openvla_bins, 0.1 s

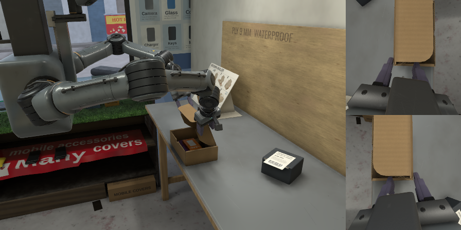R 139 57 1106, 4 59 81, 85 -44 28, 48. L 71 -21 1308, 34 94 -8, -94 34 0, 48. Base. Camera 637, -3 -93 -37

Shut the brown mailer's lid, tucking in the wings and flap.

126 131 129 130 129 125 131 126 130 129 128 129 126 129 128 128 128
